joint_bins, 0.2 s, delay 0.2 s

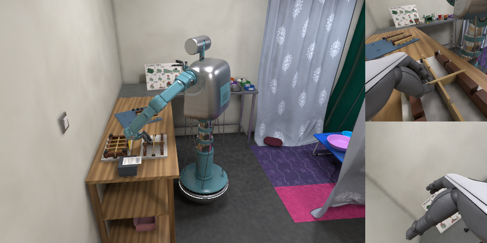R joints 6 13 1 138 -31 -51 119, 499 -326 402, 97 23 7, 22 -97 11, 96, tips 15 -12 123, 21 106 124, 4 106 125. L joints 22 79 -66 60 -29 79 83, 206 488 46, -44 -36 -82, -57 82 -6, 1, tips 15 -38 124, 21 -54 125, 4 -54 125. Torso joints 370. Base. Camera -785 1673 1020, 46 -76 -47, -86 -51 -1

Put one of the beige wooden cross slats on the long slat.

128 128 128 128 128 128 128 255 128 128 128 128 128 128 128 128 128 128 128 128 128 128 128 128 6 129 137 130 129 122 130 128 123 130 128 128 128 128
